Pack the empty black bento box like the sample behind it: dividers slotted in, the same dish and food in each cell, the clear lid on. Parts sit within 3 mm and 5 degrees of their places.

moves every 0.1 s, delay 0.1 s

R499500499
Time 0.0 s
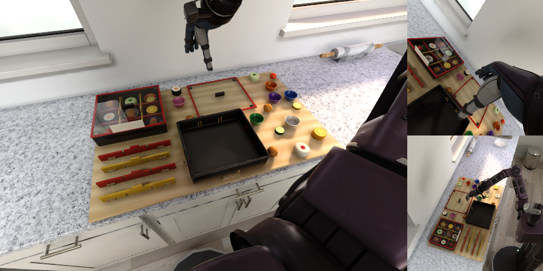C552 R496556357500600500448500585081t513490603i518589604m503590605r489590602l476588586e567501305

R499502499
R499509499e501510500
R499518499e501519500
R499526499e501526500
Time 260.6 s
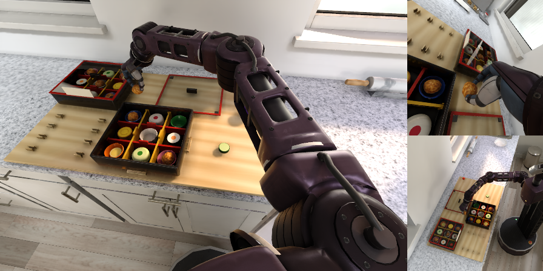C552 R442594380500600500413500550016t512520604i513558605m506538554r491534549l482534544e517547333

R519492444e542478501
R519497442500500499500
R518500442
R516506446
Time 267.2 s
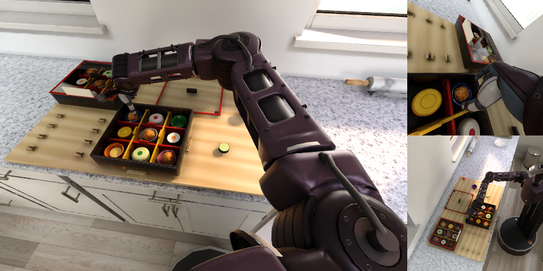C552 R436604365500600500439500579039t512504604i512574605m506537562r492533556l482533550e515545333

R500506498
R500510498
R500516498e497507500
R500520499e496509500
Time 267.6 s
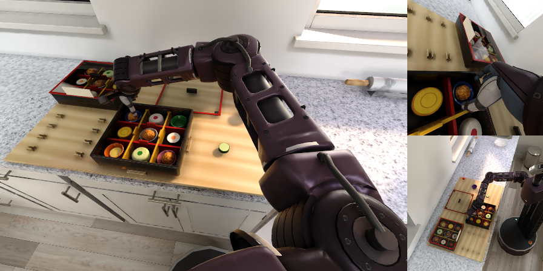C552 R436606365500600500439500579039t512504604i512574605m506537562r492533556l482533550e515547333

R499518499e497508500
R500513499
R500509499
R500506499
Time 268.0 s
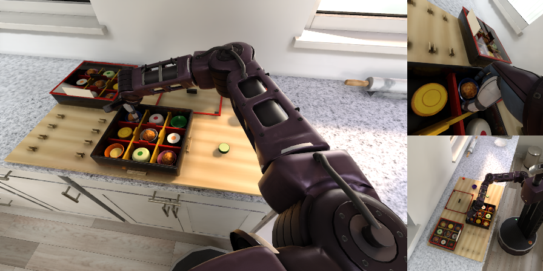C552 R436614365500600500439500579039t512504604i512574605m506537562r492533556l482533550e514550332

hold
R500502498
R500502499500500500500r500501500
hold
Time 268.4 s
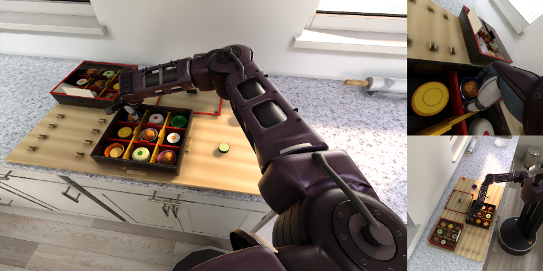C551 R436615365500600500439500580039t512504604i512574605m506537562r492533555l482533550e514551333

hold
R500500499
hold
R500499500
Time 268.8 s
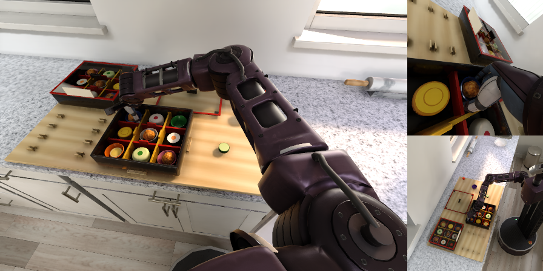C551 R436615365500600501439499579039t513504604i512574605m506537562r492534555l482533550e514551333

hold
hold
Rr499500501
hold
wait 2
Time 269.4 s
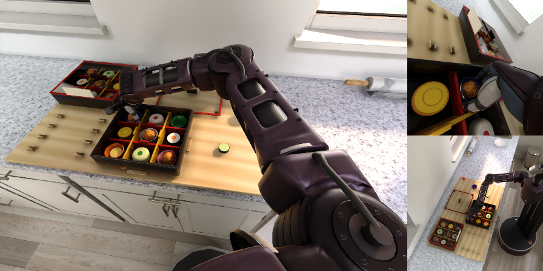C551 R436615365500600500439500580039t513504604i512574605m506537562r491533555l482533550e514551333

Rt500505500i500495500
Rr501500500
Ri500495500
hold
Rt500506500i500494500m500500498r500500498l501500498
Ri501494500m500500497
Rt501507500i501493500r500500497
Rm500500497l500500498
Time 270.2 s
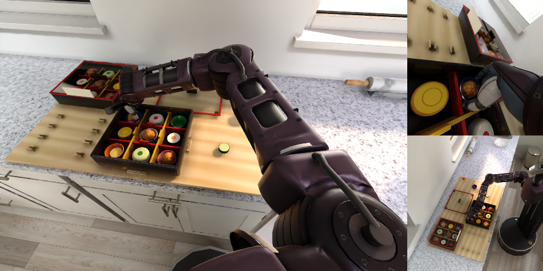C552 R436615365500600500439500579035t512507604i513571605m506537560r492533554l482533548e514551333

R500499499r500500498
Rm500500497r500501498l500500498
R500499500
hold
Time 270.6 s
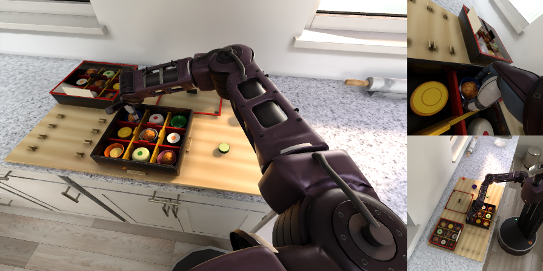C552 R436615365500600500439500579035t513507604i513571605m506537557r492534551l482533546e514551332

hold
Rr500501499l500501500
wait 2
Rt500503500i500497500
Rt500499500i500499500r500499500l500499500
Rt500498500i500502500
Rt500497500i500504500
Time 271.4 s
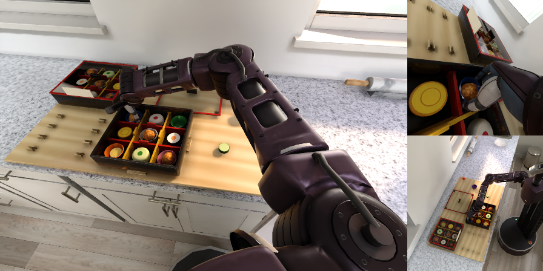C552 R436615366500600500439500580036t513505604i513572605m506537556r492535550l482534545e514551332

Ri500503500
Ri500502500m500500501r500500501l500500501
R499498498m500500504r500500502
R499494498m500500505r500499503l500500501
R500489498l500500501
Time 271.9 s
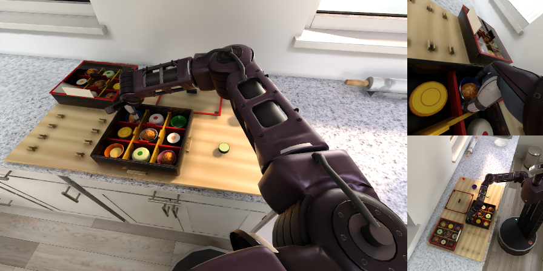C552 R436614366500600500439500580041t513503604i513575605m506537559r492534551l482533546e514551332

R500484499m499500502r500500502l500500501
R500482499m499500502r500500502l501500501
R500482499r500500502l501500503
R500485499m500500501l501499502
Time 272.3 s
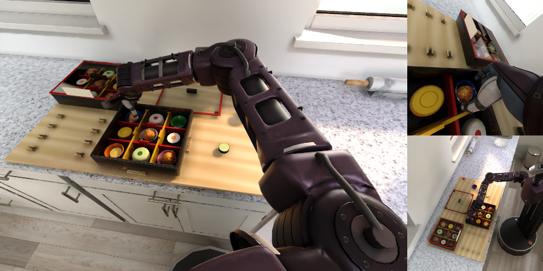C552 R436609366500600500439500580041t513503604i513575605m505537562r492533554l482533547e515548333

R500489499l500500502
R499493498
hold
hold
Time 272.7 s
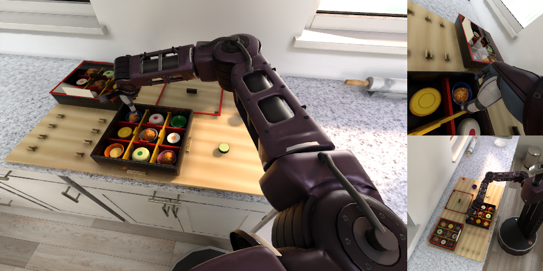C552 R436605366500600500439500580041t513503604i513575605m505537563r492533555l482533550e516546333

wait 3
R500501499t500512500i500488500
R500502498
R500504498t500510500i500489500
R501505498t500507500
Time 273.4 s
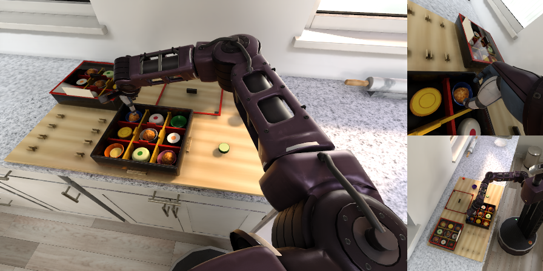C552 R436606365500600500439500579026t513513605i513565605m505537562r492533555l482533550e516546333

R501505498t500501500i500496500
R501505498t500502500
R500505498i500496499
R500505498t500506499i500493499m500500497r500501498l500500498e499501500
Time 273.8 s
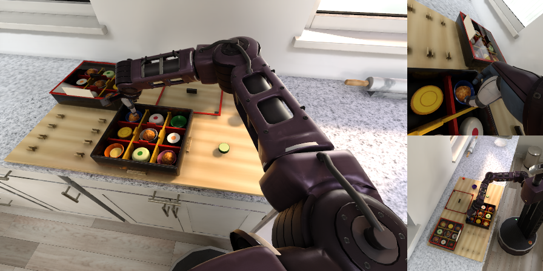C552 R437608365500600500439500579020t513516605i513560605m505537562r492533555l482533550e516547333

R500504498t500502500i500498500m500499500r500501500l500499500e499500500
R500503498i500502500m500500501l500500501e499500500
R501503498e501501500
R500502498
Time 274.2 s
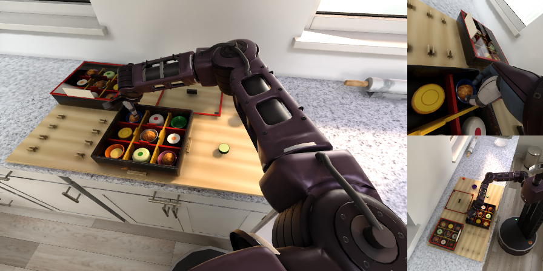C552 R437610365500600500439500580016t513519604i513558605m505536562r492534555l482533550e516548333

R499501499
R498499500
R497499501
R497498501
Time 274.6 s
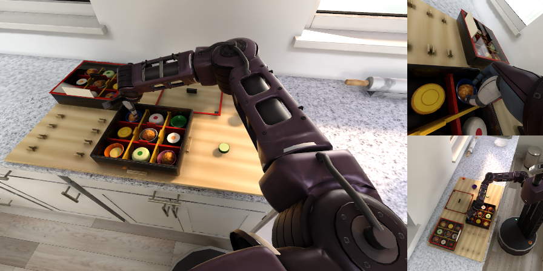C552 R437610365500600500439500580017t513519605i513560605m505537563r492534555l482533550e515548333

R497499501
R497499501
R497499502
hold
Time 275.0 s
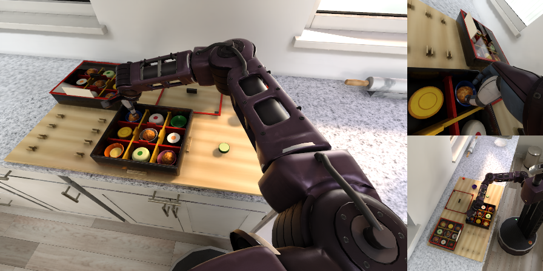C552 R436610366500600500439500580017t513519605i513560605m505537563r492534555l482533550e514548332

R498499501
R497499501
R497499502
R497499501
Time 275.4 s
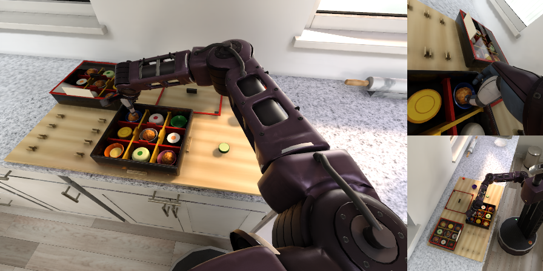C552 R435610367500600500439500580017t513519605i513560605m505537563r492534555l482533550e513549332

R498498500
R499497499
R500494499
R500491499
